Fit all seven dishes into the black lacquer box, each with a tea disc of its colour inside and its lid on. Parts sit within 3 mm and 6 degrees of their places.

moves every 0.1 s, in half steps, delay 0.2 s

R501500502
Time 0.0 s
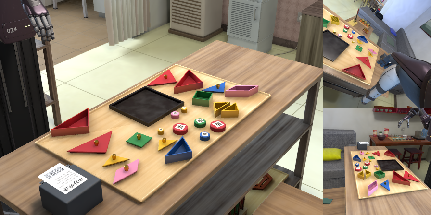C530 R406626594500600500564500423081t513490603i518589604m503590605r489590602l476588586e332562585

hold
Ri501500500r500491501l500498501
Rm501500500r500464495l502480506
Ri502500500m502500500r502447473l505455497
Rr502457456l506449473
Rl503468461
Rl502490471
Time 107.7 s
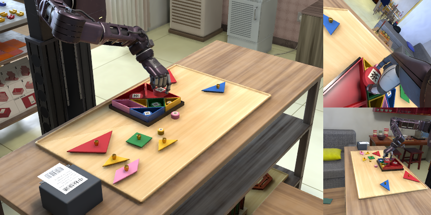C530 R497684609501600499579499439028t512511605i513568605m505537556r492535550l482534545e430616580

R491510518
R497502506500500500500
hold
hold
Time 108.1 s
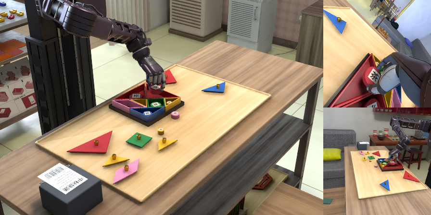C530 R494687616500600500576500435028t512511605i513568605m505537556r492535550l482534545e438613584

hold
hold
R501502502
R502502504
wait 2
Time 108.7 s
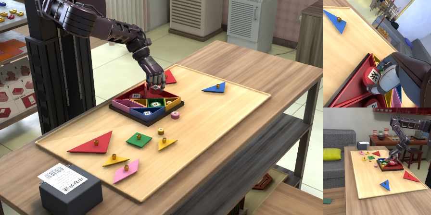C530 R494687616500600500576500435028t512511605i513568605m505537556r492535550l482534545e438613584

hold
R499512503e506496503
R499524503e517494511
R499530503500502500500e516502510
R499530503
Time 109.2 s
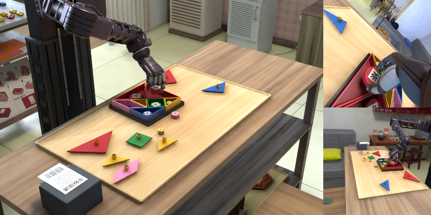C530 R494688617500600500576500435028t512511605i513568605m505537556r492535550l482534545e439613584

R499526503
R499520503
R501510502
hold
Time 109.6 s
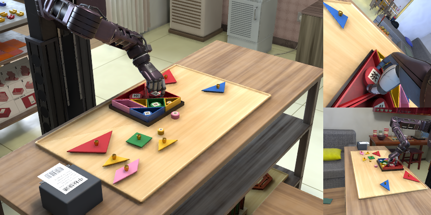C530 R494694617500600500575500434028t512511605i513568605m505537556r492535550l482534545e441615586

hold
hold
R499500503t500503500i500497500
R499502503t500499500i500499500
Rt500498500i500502500
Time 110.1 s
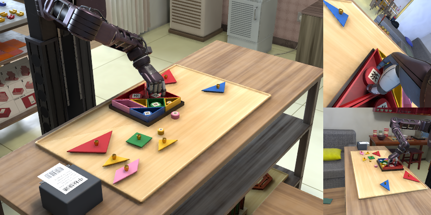C530 R494695617500600500575500434028t512511605i513568605m505537556r492535550l482534545e441616586

Rt500496500i500504500
hold
R501496502i500502500m500500501r500500501l500500501
R501482502t500498500
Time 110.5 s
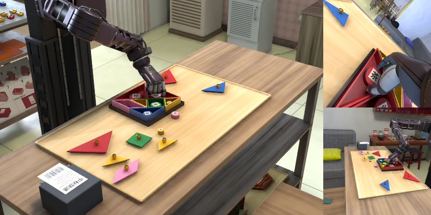C530 R494696617500600500575500434032t512509605i513571605m505537556r492535550l482534545e441616586

R499468503
R500462504m500500503r500500502l501499502
R501464502m500500504l501499502
R501478502m500500504l501499502
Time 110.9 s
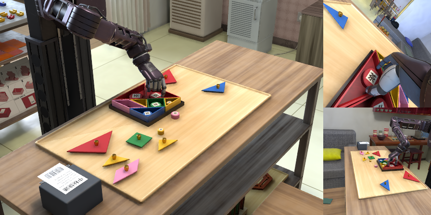C530 R494692617500600500575500434035t512507605i513572605m505537557r492535551l482534546e441614585

Rm500500503r500500502
Rt500501500l500500502
Rr500500502
hold
R506498490500498500500t500504500i500495500r500499501e498492501
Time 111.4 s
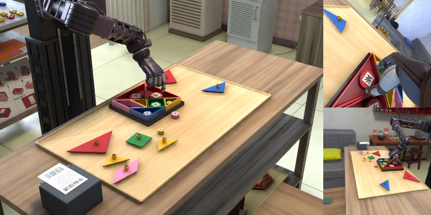C530 R494688617500600500575500434035t512507605i513572605m505536562r492534554l482533549e440611585

R519494468500496500500e488484495
R537492440500494500500
R554494413500490500500t500502500i500497500
R558500400500490500500t500505500i500494500m500500498r500500498l500500498
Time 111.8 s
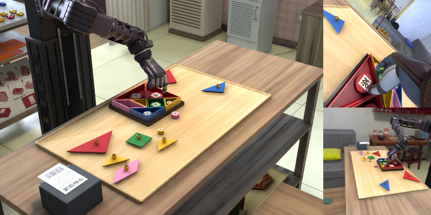C530 R495688614500600500576500435030t513510605i513568605m505536562r492534555l482533550e439610585

R560504399499490498500t500501500i500498500m500500501r499500500l500500501e486516491
R549516421499492498500i500502500m500500501r500500501l500500501e498528496
R531532450499494498500e501536497
R512534480
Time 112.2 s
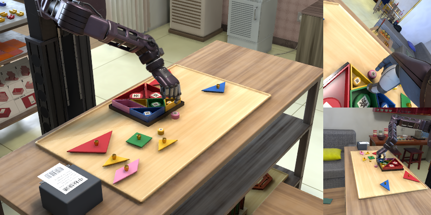C530 R508688593500600500581500441025t513513605i513564605m505536562r491533555l482533550e435610582

hold
R501506502
R499500503498500501500
hold
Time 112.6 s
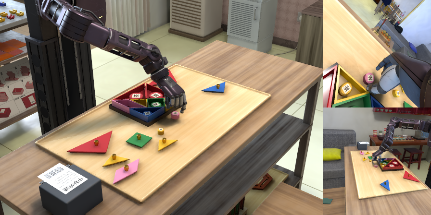C530 R511693588500600500582500442027t512512605i513567605m505536562r492534556l482533550e436616582

hold
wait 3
R501496502
hold
hold
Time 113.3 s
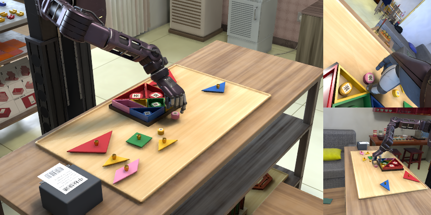C530 R511693588500600500582500442027t512512605i513567605m505536562r492534556l482533550e436616582

hold
R500512504t500505500i500495500
R500524504
R499526503t500505500i500495500
R501518502t500505500i500495500
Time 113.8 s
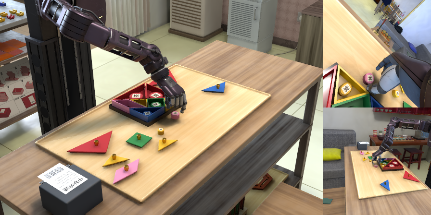C530 R511694588500600500582500442026t513513605i513566605m505536562r492534556l482533550e436616583

R499510503t500505500i500495500
Rt500505500i500495500
Rt500503500i500499500
Rt500504499i500495499m500500499r500500499l500500499
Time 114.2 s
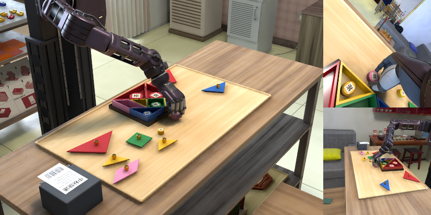C530 R511698588500600500582500442016t513519605i513560605m505536562r492534556l482533550e437619583

Rt501506498i501493498m500500497r500500497l500500498
Rt501507498i501491498l501500498
Ri501492499m500500497l501500498
R501494502t500507499i501493499m500500497r500500498l501500498
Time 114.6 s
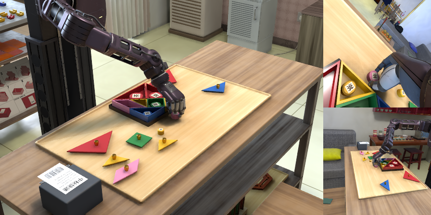C530 R511698588500600500582500442015t513520604i513558605m505536561r492534554l482533549e437619583

R501468502r500500498l500500498
R493440504e486456494
R459430512500496500500m500501498r500501498l500501499e454446481
R421438521500494500500e427452472
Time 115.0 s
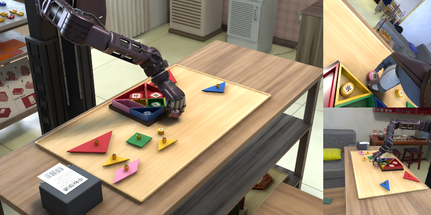C530 R511694588500600500582500442014t513520605i513558606m505536557r492533552l482533547e436618583

R389462528500492500500e401470466
R371486533500492500500e391500468
R369500534501492502500e382522471
R380502533501492502500
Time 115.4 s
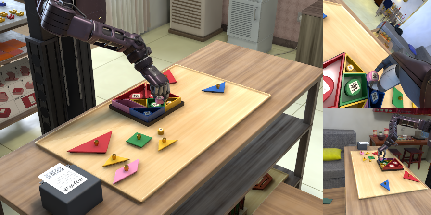C530 R494684592500600499584499446015t513520605i513558606m505537556r492534550l482534546e424609578

R407510525501492502500
R439520518e439534496
R472516510
R489508506500500500500
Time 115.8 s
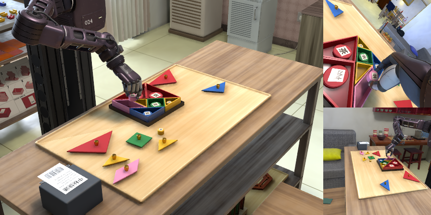C530 R473685597500600500587500450015t513520605i513558606m505537556r492534550l482534546e403613574

hold
hold
hold
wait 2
R502500499
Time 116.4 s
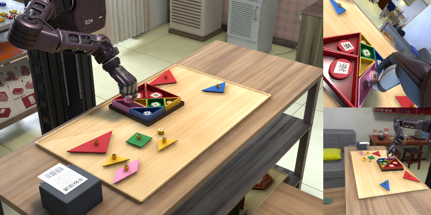C530 R470687598500600500587500450015t513520605i513558606m505537556r492534550l482534546e398617573

hold
hold
R499500503
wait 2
R501512502
R501524502
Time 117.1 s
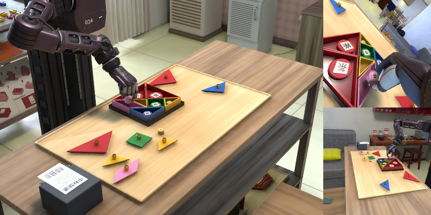C530 R471687598500600500587500450015t513520605i513558606m505537556r492534550l482534546e398617573

R499532503
R499530503
R499526503
R499520503
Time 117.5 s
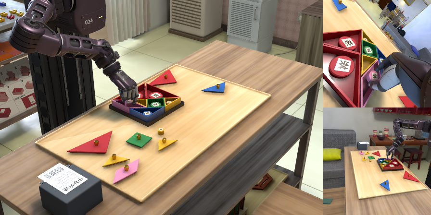C530 R470692598500600500587500450015t513520605i513558606m505537556r492534550l482534546e399619573

hold
R501504502
hold
hold
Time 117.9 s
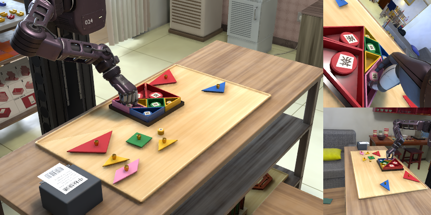C530 R470695598500600500587500450015t513520605i513558606m505537556r492534550l482534546e400622574

hold
Rt500503499i500496499
R501500502t500499500i500499500
Rt500498500i500502500
Rt500497500i500504500
hold
R499498503m500500501r500500501l500500501
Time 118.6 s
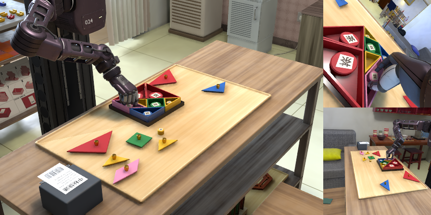C530 R470696598500600500587500450018t512518605i513559606m505537556r492534550l482534546e400622574

R499484503m500499504r500500502l500499502
R500468500r500499504l500499503
R501460502m500500504
R501464502m500500503
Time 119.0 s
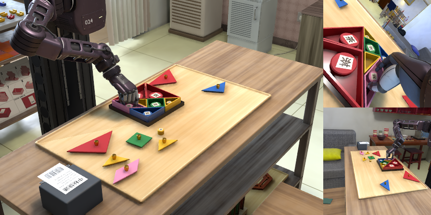C530 R470694598500600500587500450020t512516605i513562606m505537558r492534552l482533547e400622573

R501478502r500500501l500500501
Rr499500501l500500501
Rm500500501
hold
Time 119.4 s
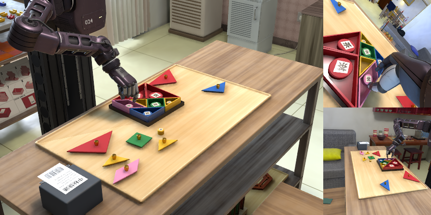C530 R470688598500600500587500450020t512516605i513562606m505537561r492533554l482533549e398618573

hold
R516496483i500501500
R535492459500502500500
R555492433500506500500e528478501
R569496415500508500500e541476501
